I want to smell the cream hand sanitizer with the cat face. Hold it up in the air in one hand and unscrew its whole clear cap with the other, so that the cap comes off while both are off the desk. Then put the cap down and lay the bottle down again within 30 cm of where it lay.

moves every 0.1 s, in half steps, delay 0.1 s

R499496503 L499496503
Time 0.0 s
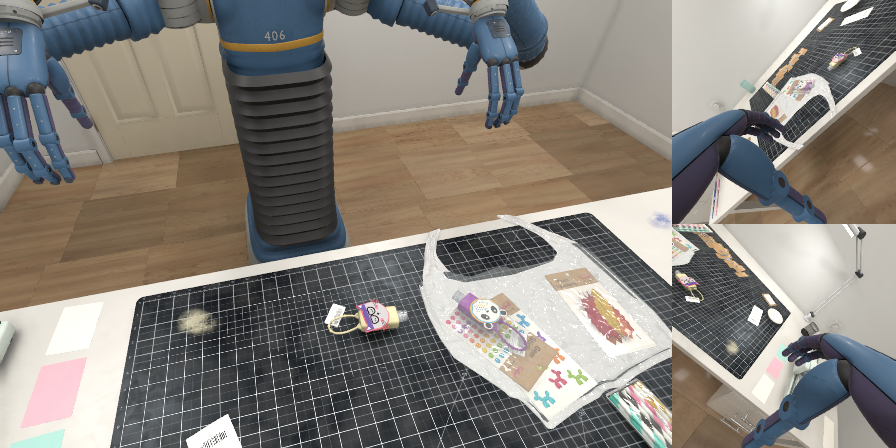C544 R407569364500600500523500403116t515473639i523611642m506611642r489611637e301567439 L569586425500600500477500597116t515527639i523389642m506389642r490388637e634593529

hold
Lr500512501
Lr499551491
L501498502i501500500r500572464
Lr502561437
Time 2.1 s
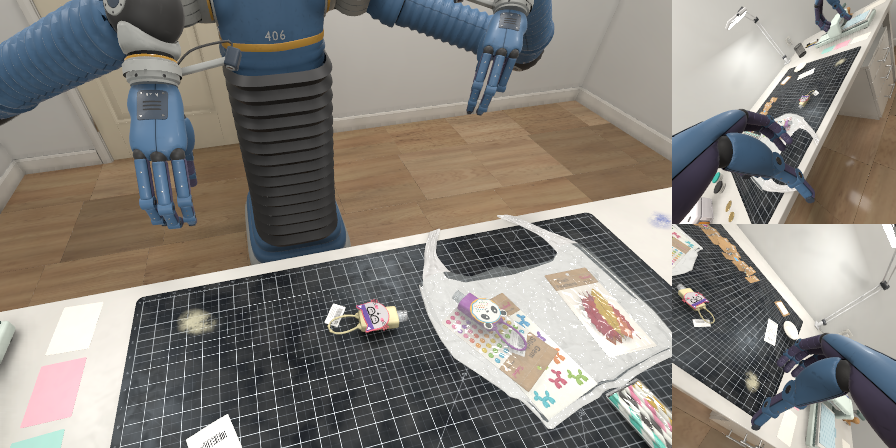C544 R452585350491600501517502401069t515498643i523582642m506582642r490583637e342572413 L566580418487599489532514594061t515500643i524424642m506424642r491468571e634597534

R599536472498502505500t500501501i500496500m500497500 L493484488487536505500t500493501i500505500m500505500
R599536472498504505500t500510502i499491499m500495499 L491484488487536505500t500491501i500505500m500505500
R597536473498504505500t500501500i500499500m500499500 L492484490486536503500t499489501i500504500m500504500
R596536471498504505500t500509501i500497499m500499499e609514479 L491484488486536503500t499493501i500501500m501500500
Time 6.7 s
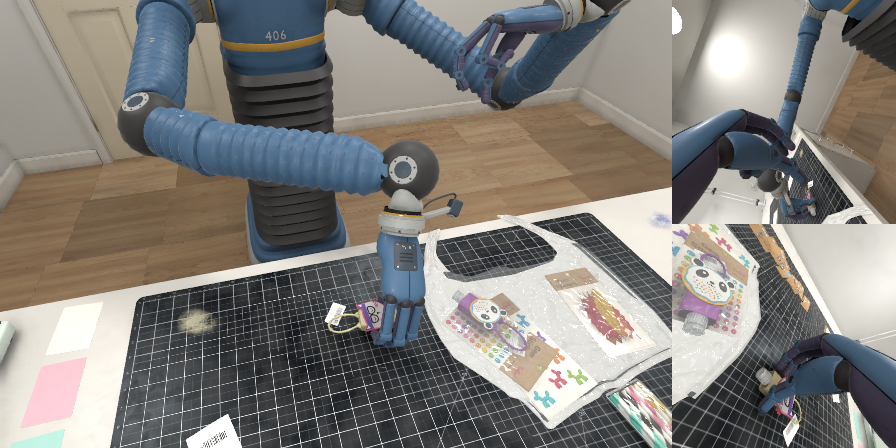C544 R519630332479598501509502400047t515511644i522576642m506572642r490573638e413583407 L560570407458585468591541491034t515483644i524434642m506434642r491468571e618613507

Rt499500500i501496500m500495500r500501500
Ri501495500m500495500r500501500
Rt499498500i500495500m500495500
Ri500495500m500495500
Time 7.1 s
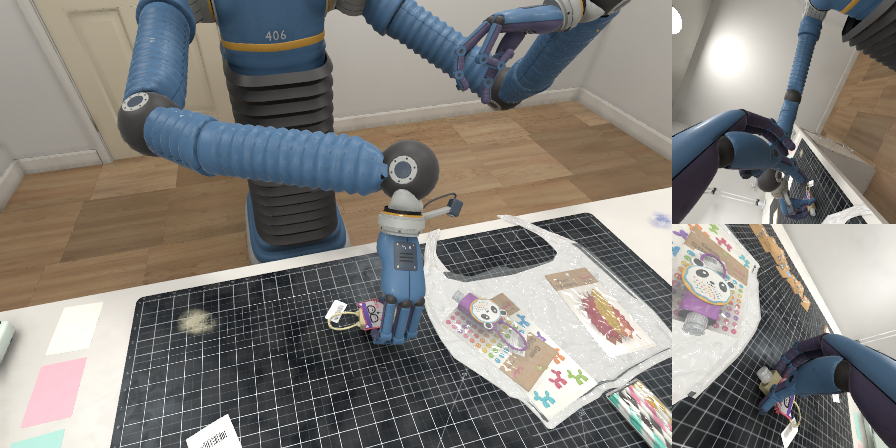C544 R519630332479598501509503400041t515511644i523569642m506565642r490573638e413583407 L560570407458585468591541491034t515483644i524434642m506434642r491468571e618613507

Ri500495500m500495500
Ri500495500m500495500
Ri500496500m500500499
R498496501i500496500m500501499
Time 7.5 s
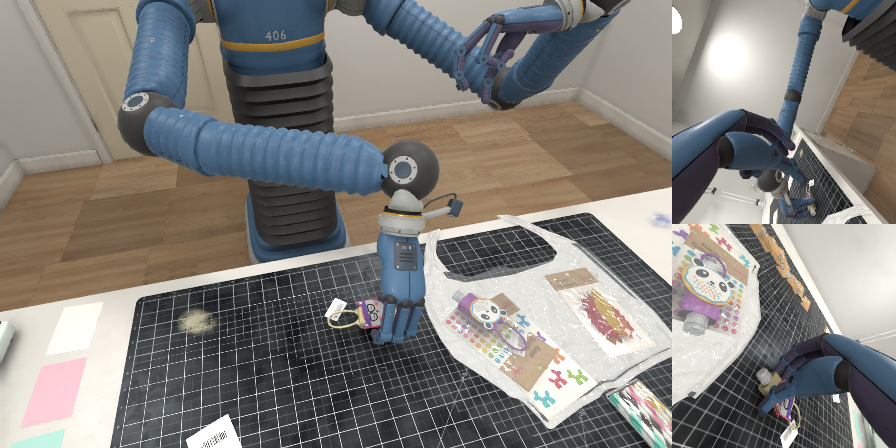C544 R519630332479598501509503400037t515510644i523564642m506561643r490573638e413583407 L560570407458585468591541491034t515483644i524434642m506434642r491468571e618613507

Ri500496500
Rt500503501i500499500m500499500r500499500
Rt501516501i499493497m500495498r500497499
Rt502530501i498486495m500491497r500496499
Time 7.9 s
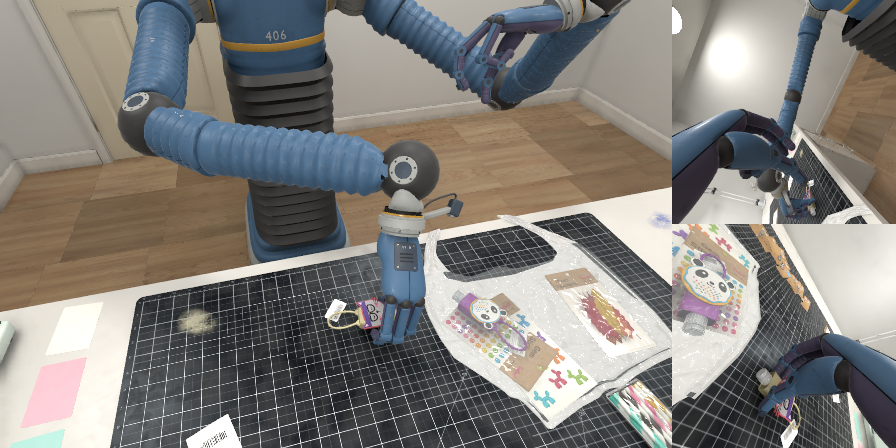C544 R519630332479598501509503400035t514512645i523562642m506562642r490572638e414583407 L560570407458585468591541491034t515483644i524434642m506434642r491468571e618613507

Rt502537499i498482493m500490496r500495499
Rm500489496
Rt502535498i497480492m500488495r500495499
Rm499487495
hold
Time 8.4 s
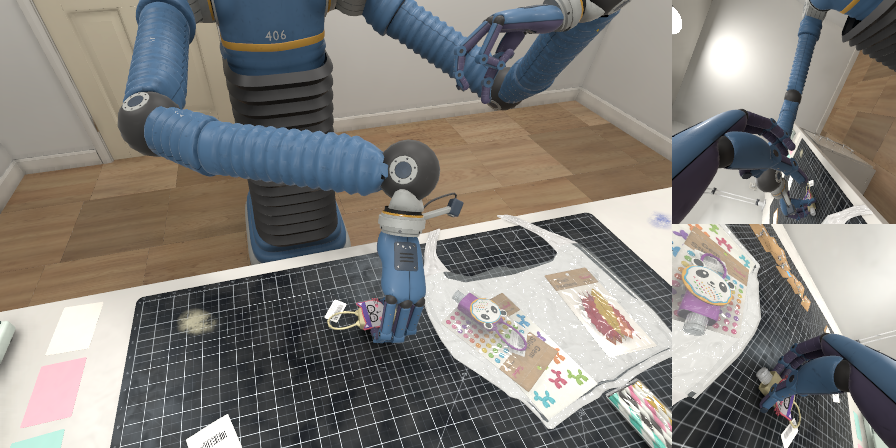C544 R519630332479598501509503400032t514515644i523562642m506562642r489570637e414583407 L560570407458585468591541491034t515483644i524434642m506434642r491468571e618613507

Rt503535499
hold
L496496501
R494490502499502498500 L489496493499504498500
R492480503501502496500 L480494480497508497500
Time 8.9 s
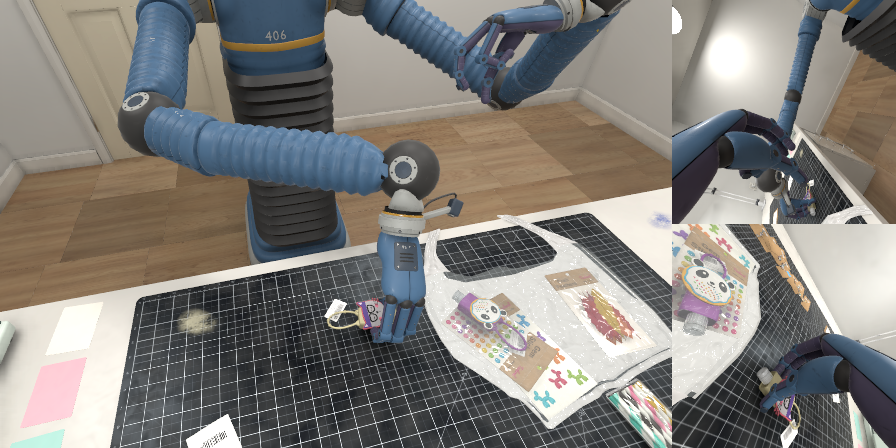C544 R519630332479598501509503400031t514515645i522562642m505562642r489570637e413583407 L560570407458585468591541490034t515483644i524434642m506434642r491468571e617613506

R487462505501500491500 L463492456496516495500
R479446508502500487500 L446490434494524496500
R467434508501500478500 L433490420493530494500
R456430514502500470500 L428490413491532493500
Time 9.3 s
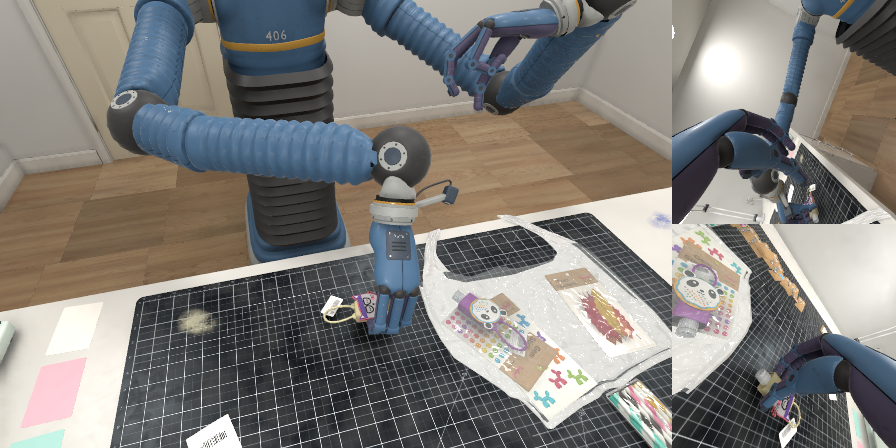C544 R516621333487599501509503400030t515516645i522561642m505561642r489569637e404581405 L552569396456585471589538476034t515483644i524434642m506434642r491468571e608609488

R448432515503500463500e412524498 L425492412489534493500e429462394
R447438517505500460500e412536504 L426492414490536495500e443440408
R448448515505500460500 L427496416490536495500e451426418
R448452515505500460500 L429496417488536496500e455412425
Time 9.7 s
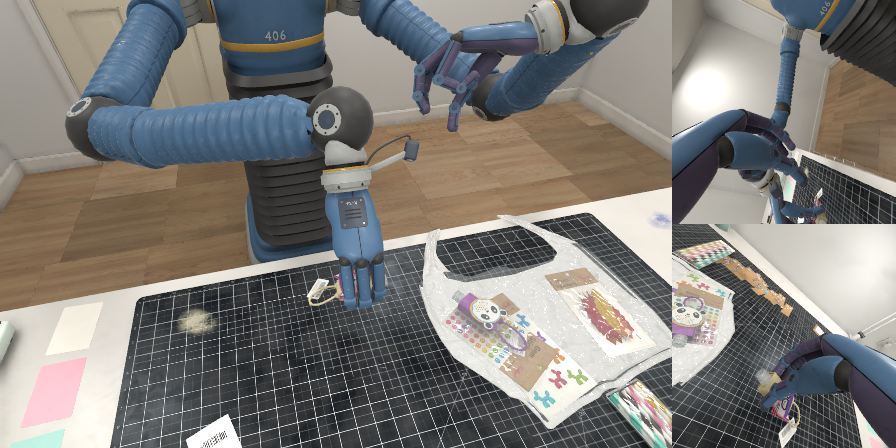C544 R509610336510599503509502400030t515516645i522561642m505561642r489569637e389585405 L538568379453585477583533454034t515483644i524434642m506434642r491468571e597602473

R446458515505500460500 L431502423488536496500e451412429
R447462517505500460500 L433504427488536496500e443410431
R449466517505500460500 L433506433486536497500e438408435
R450470516505502460500 L437508438486536497500e429414439
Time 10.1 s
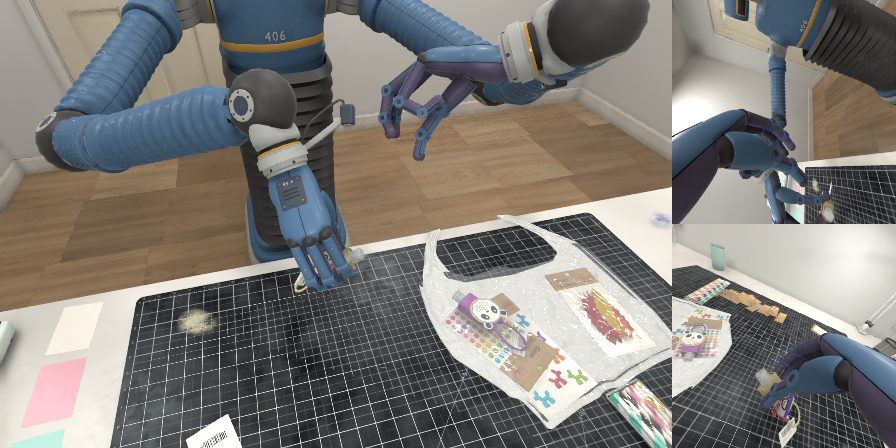C544 R498600339541591505510502400030t515516645i522561642m505561642r489569637e365595411 L521570361449585484565526428034t515483644i524434642m506434642r491468571e584578454

R452472515503502463500 L441512445487536498500e417428441
R454476515504500464500t501533498i498481493r500496499 L443518448485536499500e407442443
R466480510503500473500 L449520459485534501500e418432451
R479488508502500482500 L455522470487532500500e431414463
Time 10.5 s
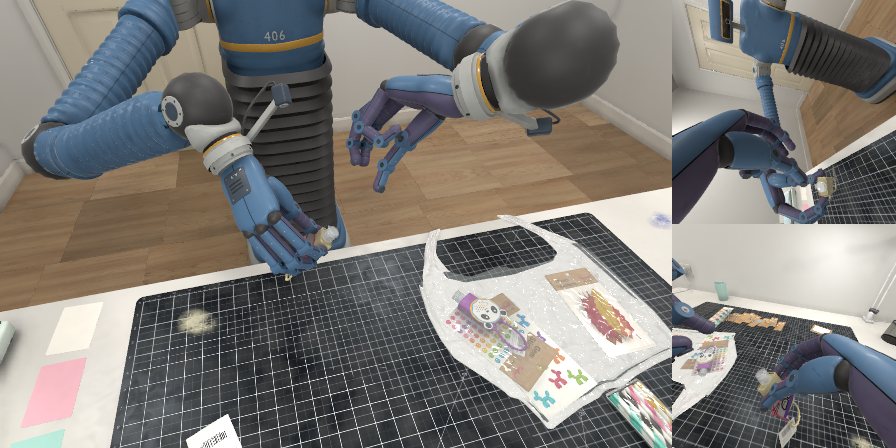C544 R489594342564577507509501400030t514516645i522561642m505561642r489569637e352604417 L508573349446583490543518411034t515483644i524434642m506434642r491468571e568563444

R492490507500500489500 L464520477487530500500e435408473
L468522482487530500500e428414477
Re503500501 L474524488487526500500e429428479
R503498501 L483520494490520502500e439452486
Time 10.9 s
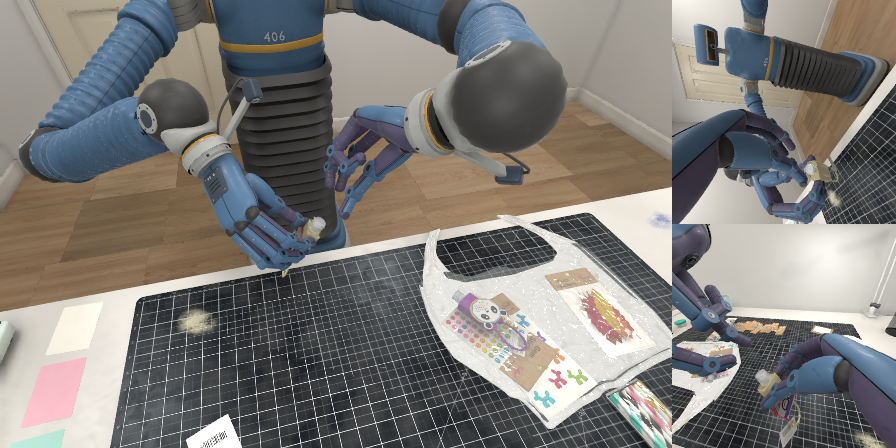C544 R487593343569572507509501400030t514515644i522561642m505561642r489569637e350606418 L500579344443582496521510403034t515483644i524434642m506434642r491468571e556545440

R501492502 L492508501494512500500e458476490
L498510505e474504493
Le477510489
L501496502
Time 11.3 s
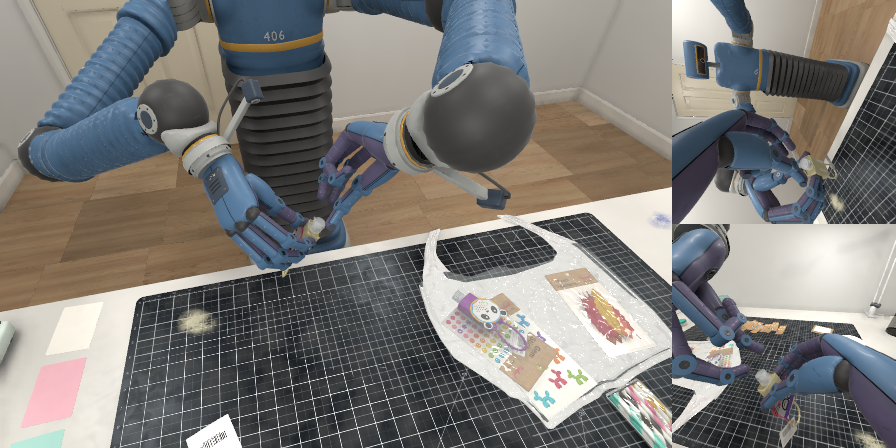C544 R487593343569572507509501400030t514516644i522561642m505561642r489569637e350605418 L498582343443582497514507401034t515483644i524434642m506434642r491468571e553540439

hold
R501496504
L501498504498500501500
R505498502 L502498506
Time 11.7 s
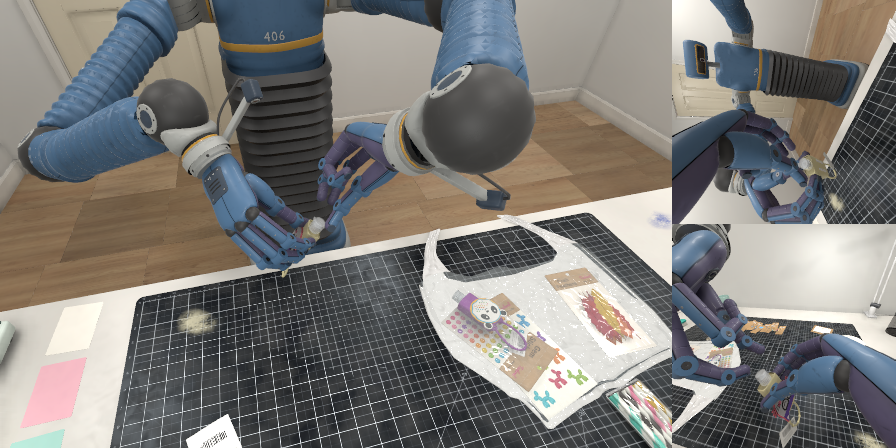C544 R487593343569572507509501400030t514515644i522561642m505561642r489569637e350605418 L498582343443582497514507401034t515483644i524434642m506434642r491468571e553540439

R508498504 L505500507
hold
L502498506
hold
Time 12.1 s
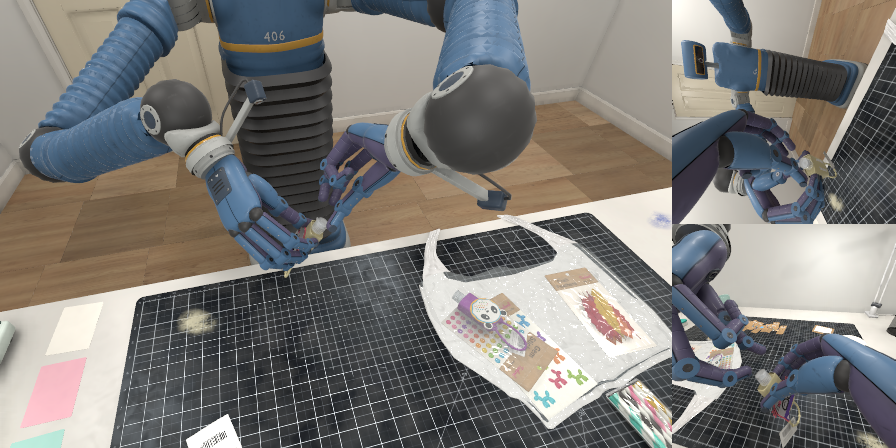C544 R488593343569572507509501400030t514515644i522561642m505561642r489569637e351605418 L498582343443582497514506401034t515483644i524434642m506434642r491468571e555540440

hold
Rt503534499i499483493m500489495 L499500504
L498506505502500499500
L493512505e479532489
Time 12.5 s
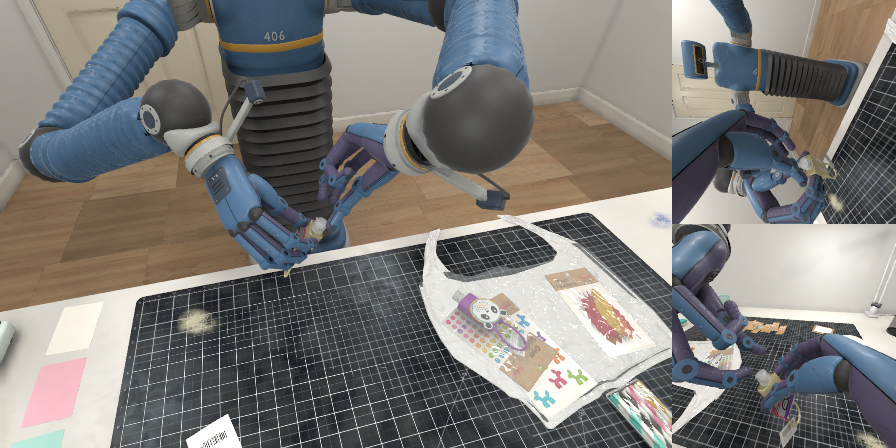C544 R488593343569572507509501400030t514515644i523561642m506561642r489569637e350605418 L498583344443582497514506401034t515483644i524434642m506434642r491468571e555541440

L489516506502502499500
L489518506
L489514506t500498500i500501500m500501500e478528487
L493510505t500497500
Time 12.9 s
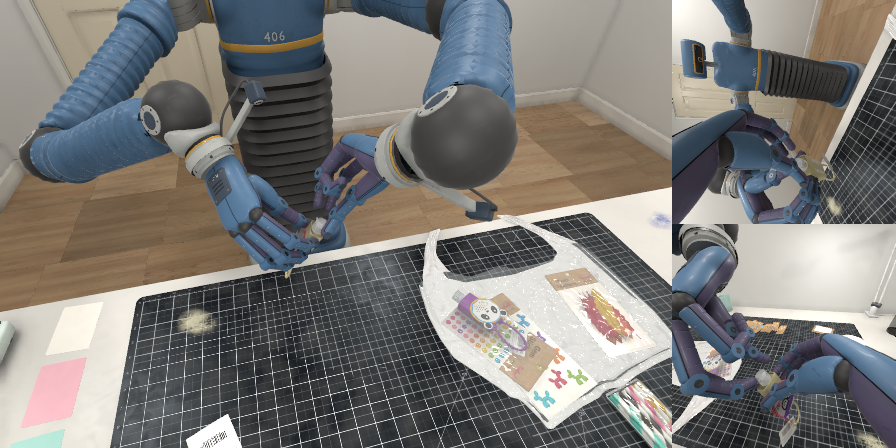C544 R488593343569572507509501400030t514515644i523561641m506561642r489569637e351605418 L496587344443582499513508401034t515483644i524434642m506434642r491468571e554546439

L497506503t501489501i499505499m500505499r500500497
L499500503t500499500i501500500m500500501r501500500
Li500500501m500500501r500500501
Lt500505500
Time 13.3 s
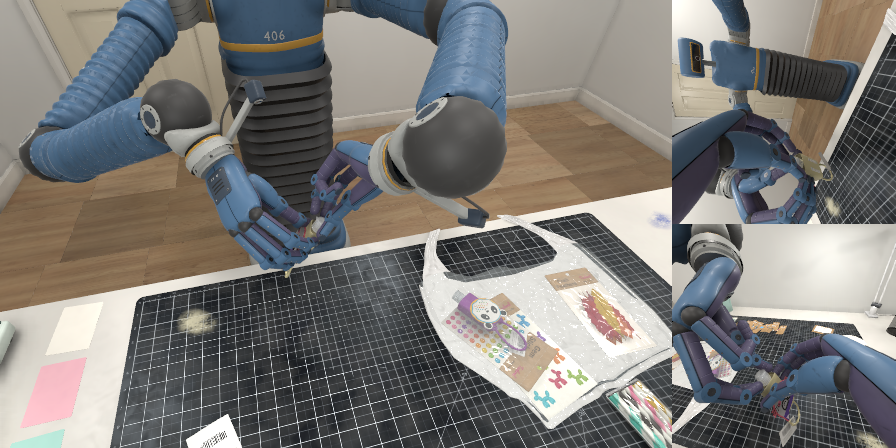C544 R488594343569572507509501400030t514515644i523561641m506561642r489569637e350605418 L495588344443582499513508401025t515477645i523437641m506437641r491468569e554547438

Lt500500499i500501500m500502500
Lt500496500i500505500m500506500
Rt504534499i497483494m500489496 Li500506500
Lt500495500i500506500m500506500
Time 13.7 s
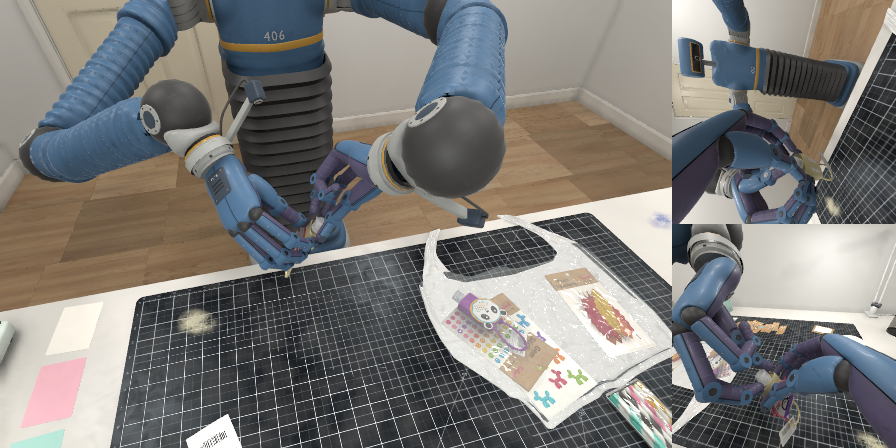C544 R488593343569572507509501400030t514515644i523561641m506561642r489569637e350605418 L495588344443582499513508401024t515478644i524439643m506440643r491468571e554547438

Lt500501500i500506500m500506500
Lt500501500i500506500m500506500
Li500506500m500506500
Li500506499m500506499
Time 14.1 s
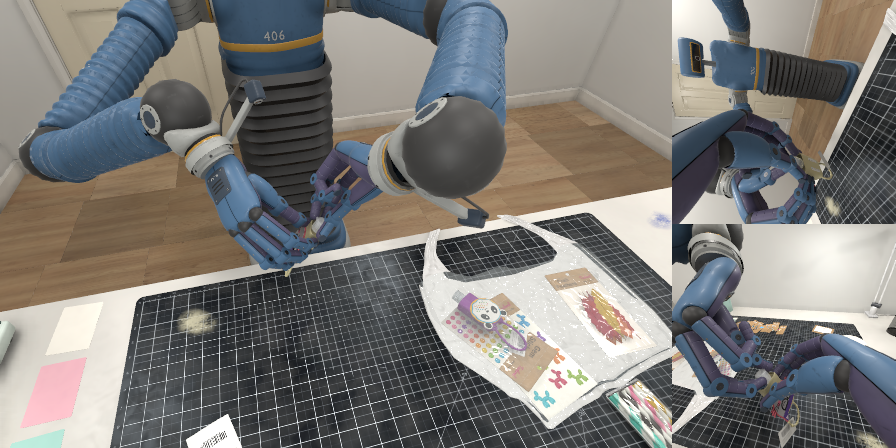C544 R488593343569572507509501400030t515516644i522561642m506561642r489569637e350605418 L495588344443582499513508401018t515479644i524446643m506447643r491468571e554547438

Li500501499m500506499
Lt500494500i499503498m500502498r500500499
Lt501483500i498507497m500505496r500500496
Lt501480500i498509497m500507496
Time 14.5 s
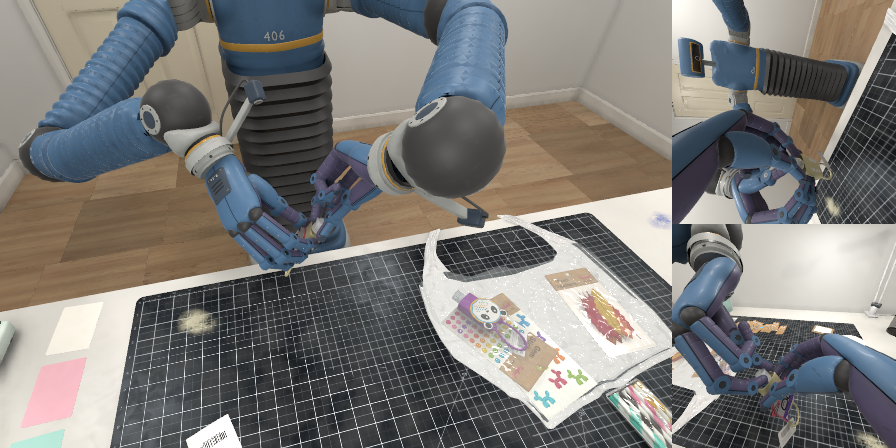C544 R488593343569572507509501400030t515516645i522561642m506561642r489569637e350605418 L495588344443582499513508401014t515478644i524448642m506449642r491468569e554547439

Lt501482500r500500496
Lt501482500i498509497m499509496r500499496
Li498510496m499510495
Lr500499497
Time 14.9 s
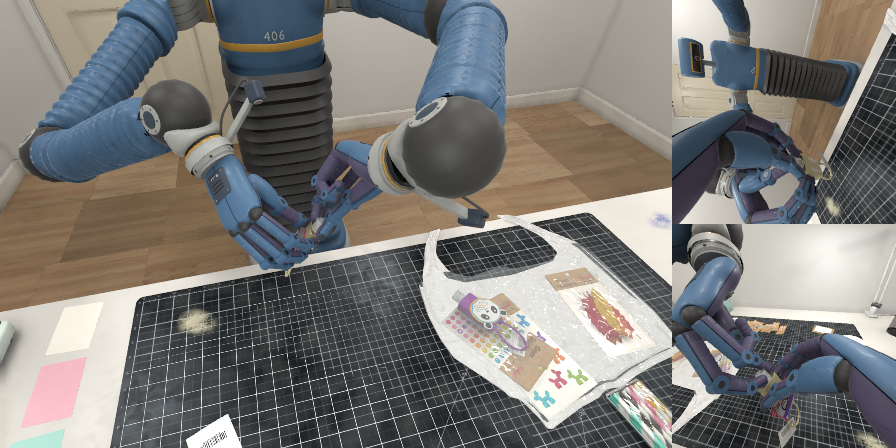C544 R488593343569572507509501400030t515516645i522561642m506561642r489569637e350605418 L495588344443582499513508401012t515476645i525449642m506449643r491467563e553547438

L499498504t501482499r500499497
L499498504503498501500t501481499m499511494r500499497
L501498504509488501500t501480499r500499497
L501496502515478501500t502477499i497510496m499512494r500499497e492536495
L501496502523466500500t503476498i496511495m500513493r500499498
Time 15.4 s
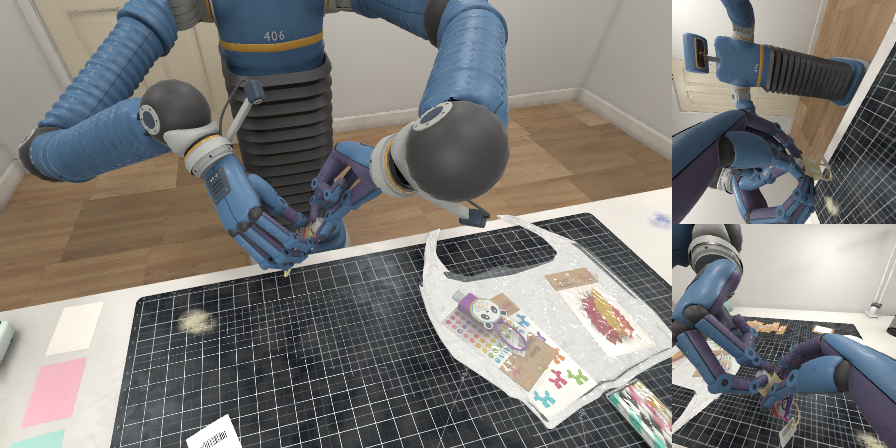C544 R488593343569572507509501400030t514516645i522561642m506561643r489569637e350605418 L495588344443582499521514403012t513476645i525450642m505449643r491466559e554549438

L501498502530456502500r500498498
L499494504535448502500e532548512
L499496504535448502500t506476499e535562515
L501496504522466503500
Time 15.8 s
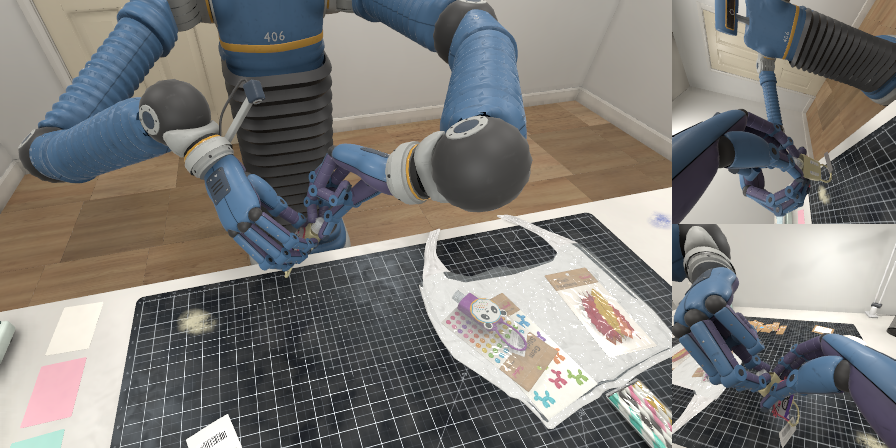C544 R488593343569572507509501400030t514516644i522561642m506561643r489569637e350605418 L494588344444583499552535422012t512476644i524449642m507448643r491464557e563558441

L501498502510486503500
L499496503
hold
R501496504 L499498504500498500500e488516496
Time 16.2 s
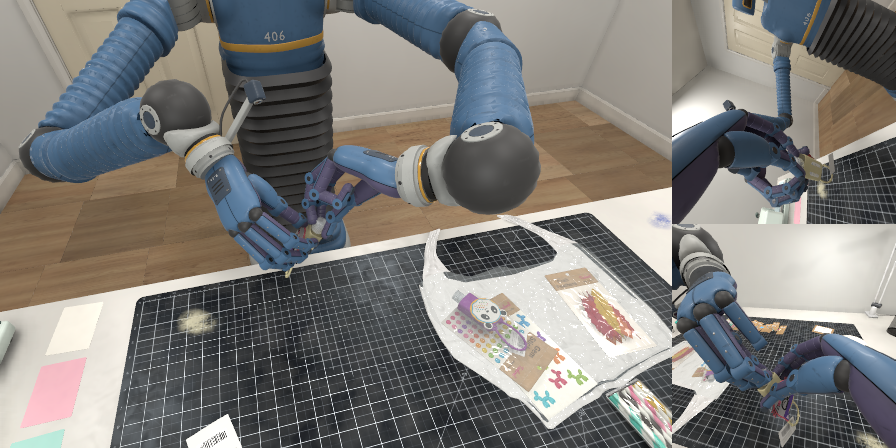C544 R488593343569572507509501400030t514516644i522561642m506561643r489569637e350605418 L494588344443582500556539427012t516476645i524448643m507449643r491464557e564560442

L499498504511480500500t502478499e505538502
L501498502526460501500e524558514
Rt504533499m499488494 L503498501543436501500e547580530
L503500501556420503500
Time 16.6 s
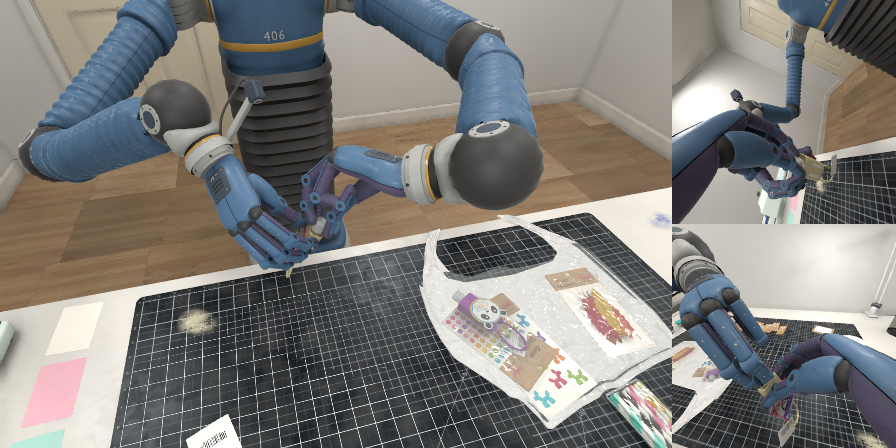C544 R488594343569572507509501400030t514516644i522561642m506561643r489569637e350605418 L494588344444583499573549453012t516476645i524448643m507449643r491464557e572571446

L503496501559412504500
L501494502559410504500t501479499i498512495m499512493
L501498504558412502500e585486558
L501498502558414502500
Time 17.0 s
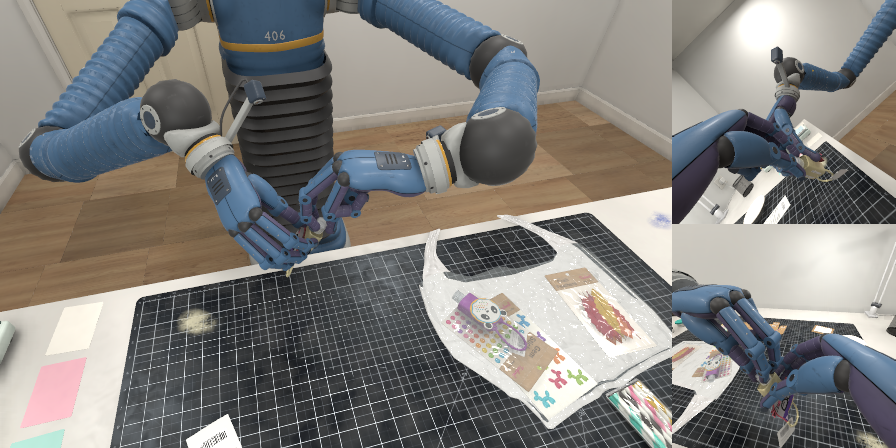C544 R488593343569572507509501400030t514516644i522561642m505561642r489569637e350605419 L495588343443582499581556519012t516476645i524449643m506449643r491464557e586576455

L501498502555420503500e560424542
L501498502548428502500
L501498502543434501500t501479499i497510496
L499498503539442501500e499366509
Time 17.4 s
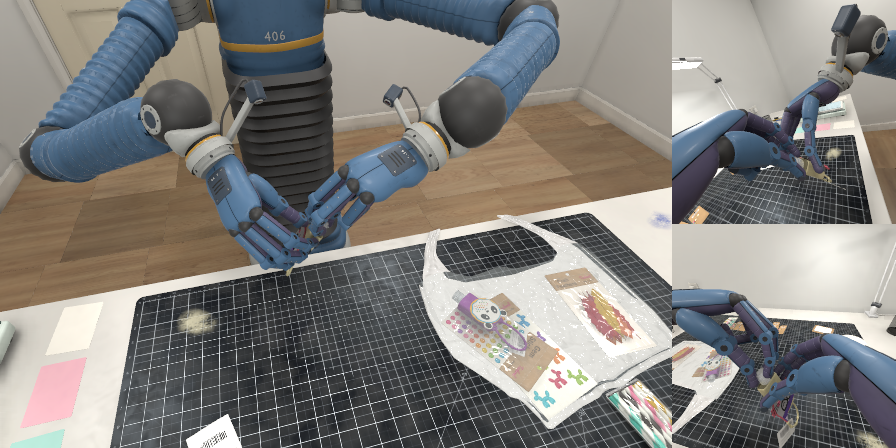C544 R488593343569572507509501400030t515516645i522561642m505561642r489568637e350605418 L495588343442582499548535581011t516476645i525450642m506449643r491464557e601554466

L499500503536446500500
L499500503535448498500
L499500503536448500500
L499498503536448500500
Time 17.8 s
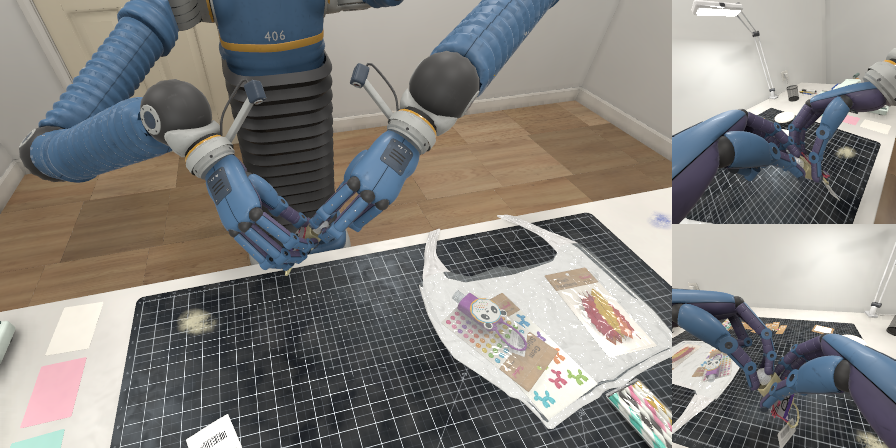C544 R488594343569572507509501400030t515516645i522561642m505560642r489568637e350605418 L495588343442581499518514597011t515476645i525450643m506449643r491464557e598529468

R501494502 L501498504535448498500e398354490
Rt502533499i499483494r500497500 L501498504542444498500
L501498504551428499500
L501496504559416498500e376420475
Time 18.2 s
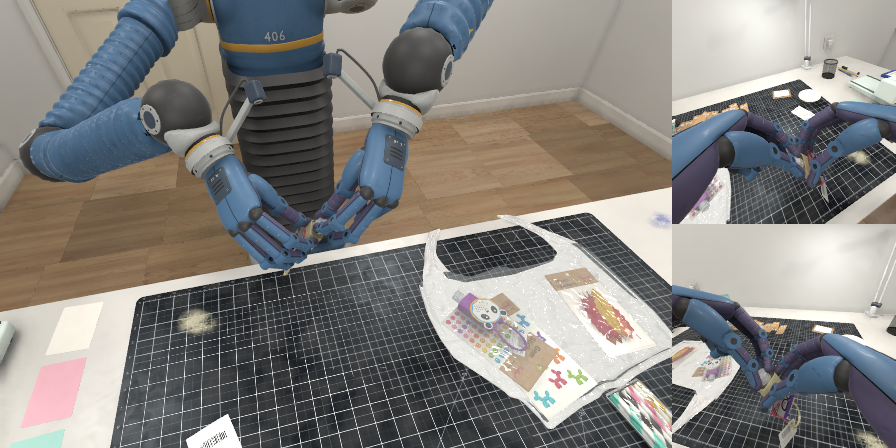C544 R488594343569572507509502400030t514516645i523561642m505560642r489568638e350605418 L495589344441581499470480593011t515476645i525450643m506449643r491464557e573492468

L501494504563412496500e423486464
L503498503563412498500e467544450
L505502502564412500500e486580439
R504496501 L503496503564410500500e490602433
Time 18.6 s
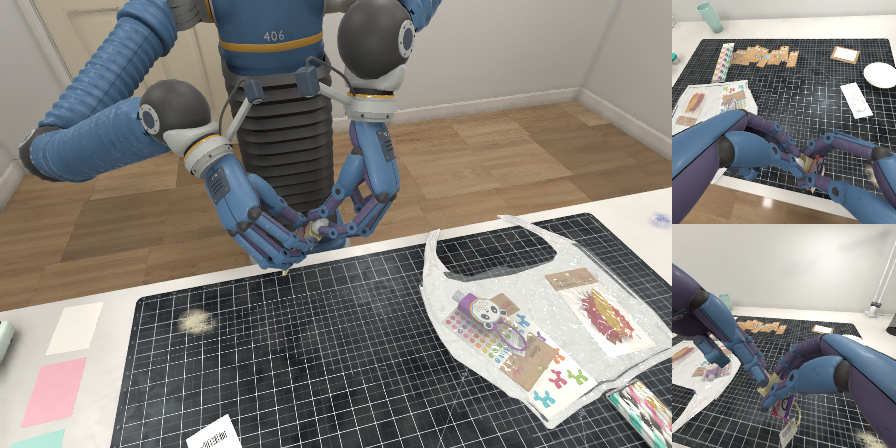C544 R488594343569572507509501400030t514516645i523561642m505561642r489569638e351605418 L495588344442581498425448541011t515476645i525450643m506449643r491464557e564494461

L501494504564412500500e473600433
L499496504564412500500e462608431
L498494505563412503500e454604432
R501496504 L499498504560416501500
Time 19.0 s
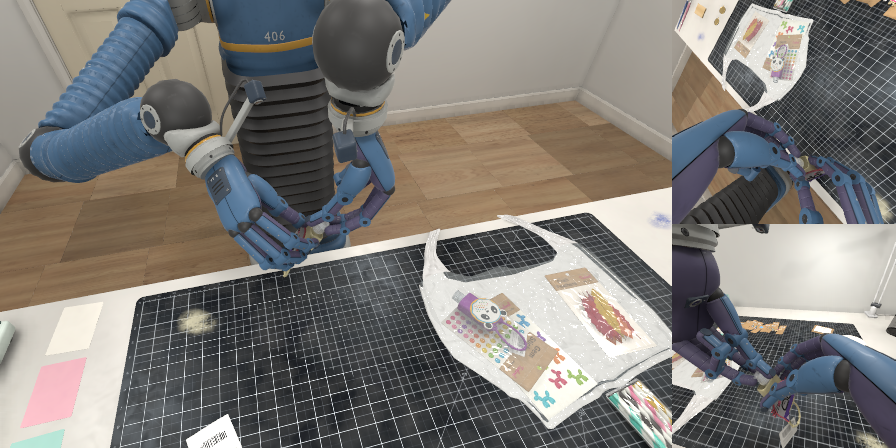C544 R488594343569572507509501400030t514516645i523561642m505561642r489569638e350605418 L495588344443582498424446463011t515475645i525449643m506449643r491464557e559514448

L501496504552430502500
Rm500489495r500495499 L499494504537450503500t501488500i498506497m500508496
L502496506520474501500t500498500i500501499m500501499
L501496504t500501500i500499500m500499500
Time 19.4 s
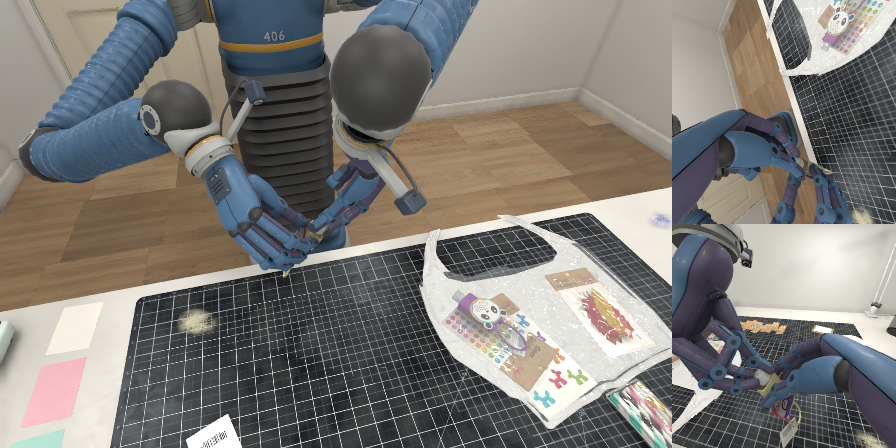C544 R488594343569572507509501400030t514516644i523561642m505560642r489568638e351605418 L495588344443582498446461425013t515476645i525449643m506449643r491464557e552522443

hold
Lt500501500i500499500m500499500
Lm500499500
Lt500504500i500496499m500496499
Lt500508500i500489499m500490499r500502505
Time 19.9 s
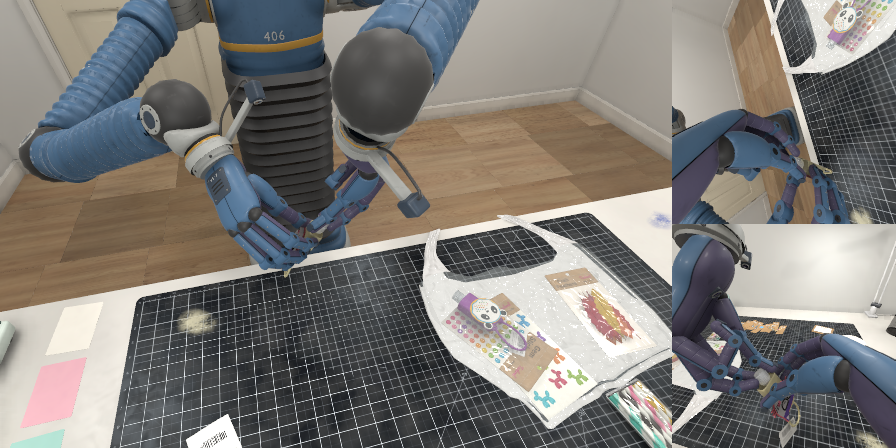C544 R488594343569572507509501400030t514516644i523561642m505561642r489569638e350605418 L495588344443582499446462425017t515478645i525447643m506446643r491464557e552522443

L501496504t500512499i499486499m500488499r500502506
Lt500507499i499490500m500491500r500502506
Lt500501500i499496501r500501507
Lt500498500i499500501r500502506
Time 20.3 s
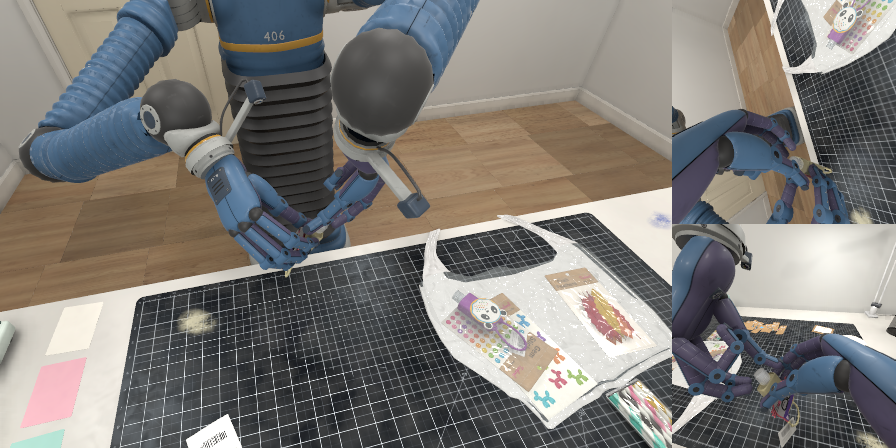C544 R488593343569572507509501400030t514516645i523561642m505560642r489568638e350605418 L495588344443582499446462425039t515488644i524433642m506434642r491466564e552522443

Lt500497500r500502505
Lt500497500
L501496504494508500500t500497500
L503496503481528501500e504492505
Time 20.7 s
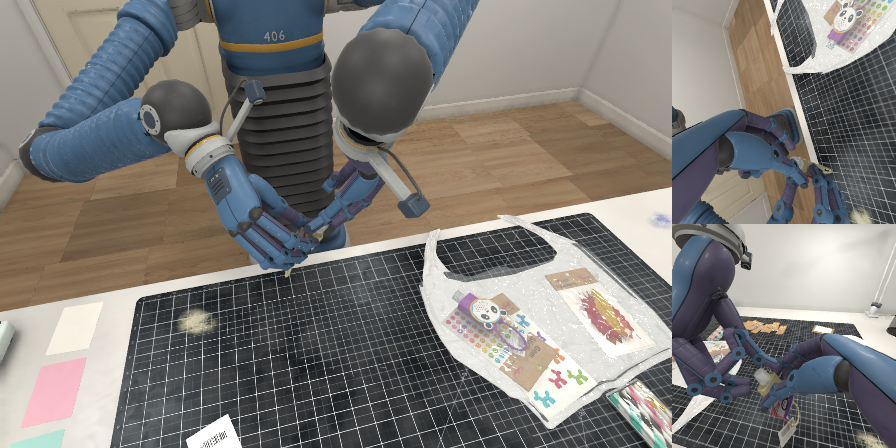C544 R488594343569572507509501400030t514516645i523561642m505560642r489568638e350605418 L495588344443582499446462425036t515484644i523434643m506434642r491469570e552521443

L503496501464550500500
L501496502448572498500e540468528
L503496501439586497500
L503494501435590498500e568478539
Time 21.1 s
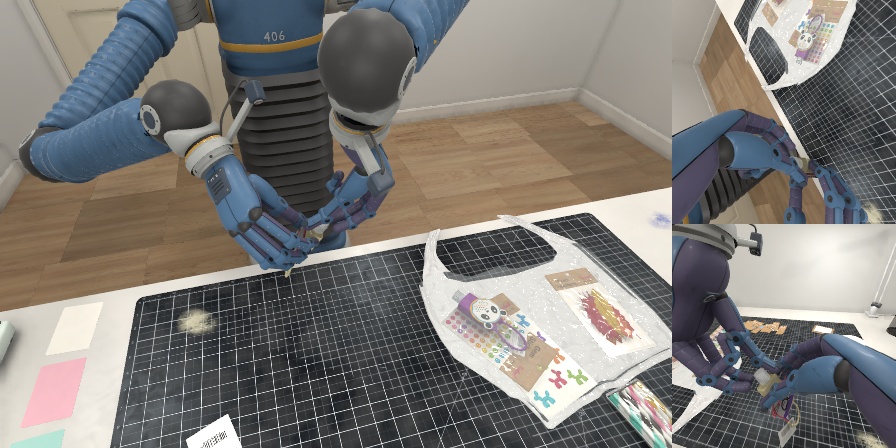C544 R488593343569572507509501400030t514516645i523561642m505560642r489568638e350605418 L495588344443582499423446467034t515483644i523434643m506434642r491469570e562514450

L501496502435592498500
L501494504435592498500e581508541
L501496504436590500500
L501496504436590500500e587544539
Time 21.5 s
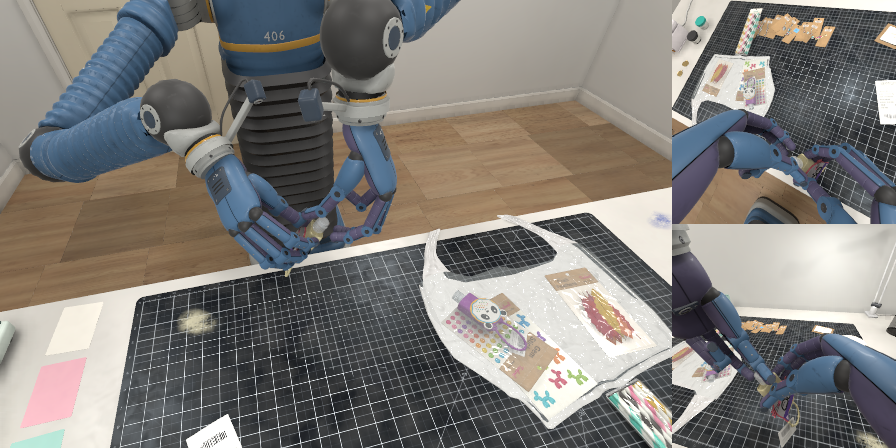C544 R488593343569572507509501400030t514516645i523561642m505560642r489568638e350605418 L495588344443582499427450547034t515483644i523434643m506434642r491469570e579513459

L501498502436590500500
L501496502439586501500e574576528
L503498503443578502500
L503496501449568501500
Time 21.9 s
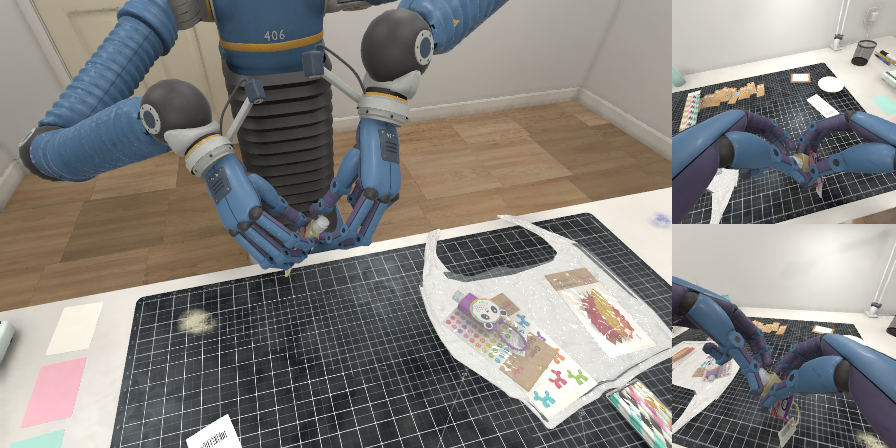C544 R488594343569572507509501400030t514516645i523561642m505560642r489568638e350605418 L495588344443582499476484596034t515483644i523434643m506434642r491469570e595526466

L503496501458560501500
L501498502462556501500
R499496503 L501498502463556503500e514622493
L503498501463556503500
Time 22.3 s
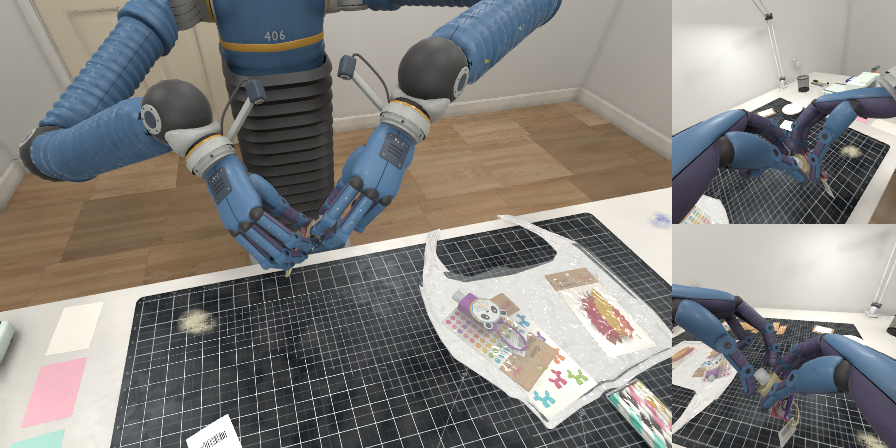C544 R488593343569572507509501400030t514516645i523561642m505560642r489568638e350605418 L495588344444583499520515597034t515483644i523434643m506434642r491469570e602547468

L501498502460554502500
L501498502460556502500
L500498500458562501500
L498498501456566501500e445598465
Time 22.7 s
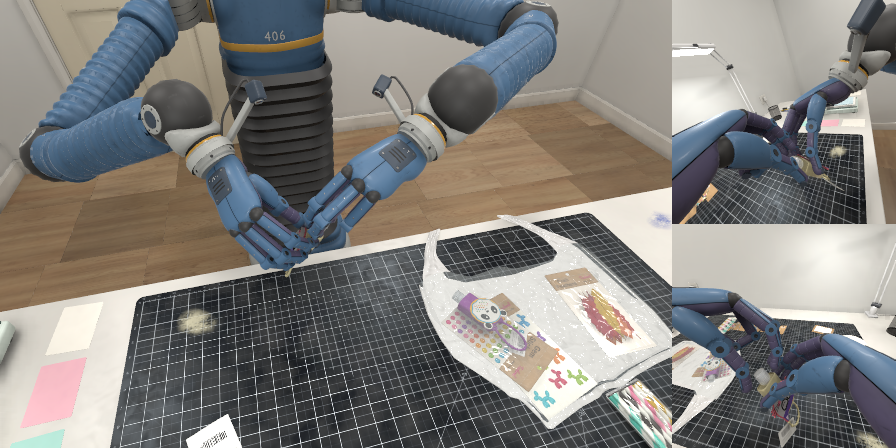C544 R488593343569572507509501400030t514516645i523561642m505560642r489568638e350605418 L496587344443582499556540573034t515483644i523434643m506434642r491469570e599572465

L498498501451572501500
L499496503444580499500
L499498503440586499500e401522432
L497498503437590497500
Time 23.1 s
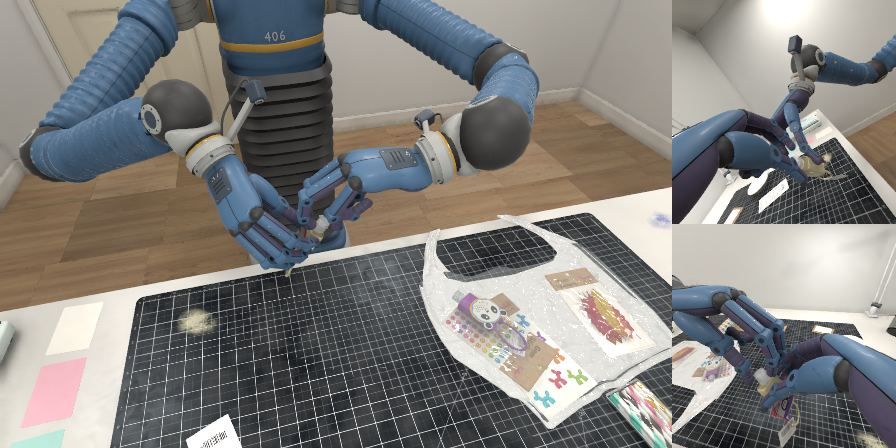C544 R488593343569572507509501400030t514516645i523561642m505560642r489568638e350605418 L496588344443582498581557515034t515483644i523434643m506434642r491469570e584583455

L497494503437592497500
L497498503437594495500e380446427
R501496502 L499496503445582495500
L501492502460560495500
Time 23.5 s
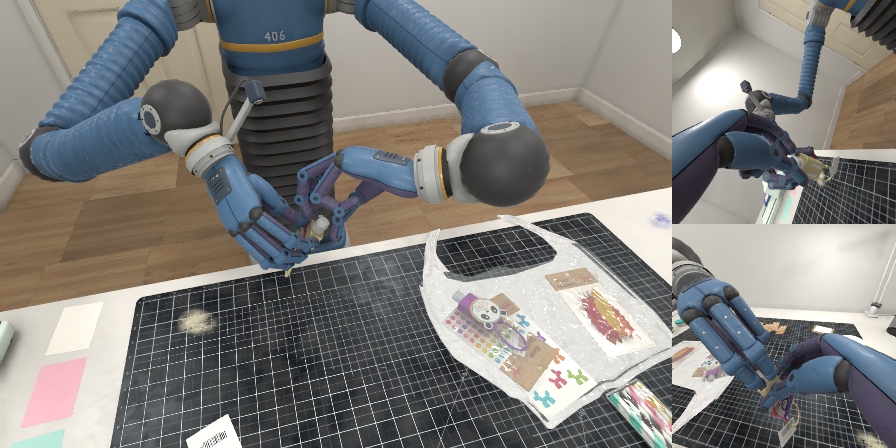C544 R488594343569572507509501400030t514516645i523561642m505560642r489568638e350605418 L495588344442581498565545439034t515483644i523434643m506434642r491469570e563575443

Rt502533499i498484494m500490496r501494498 L501494504471544496500
L501496504475538496500e449456476
L499496504475538496500e461430480
L499494504473538497500e472408487
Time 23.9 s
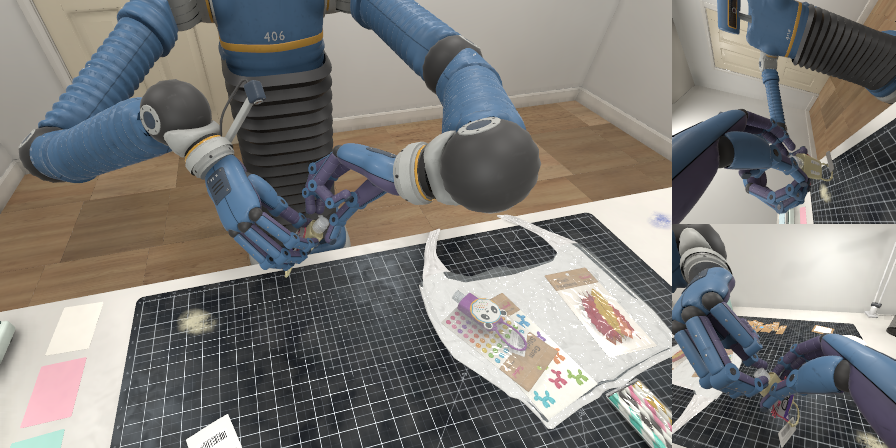C544 R488594343569572507509501400030t514516645i523561642m506561642r490568638e350605418 L495588344442581499540528413034t515483644i523434643m506434642r491469570e556566439

L503492503473536497500e468398488
R501496504 L506496504473534497500e466408489
L503494503482526498500e464440496
hold
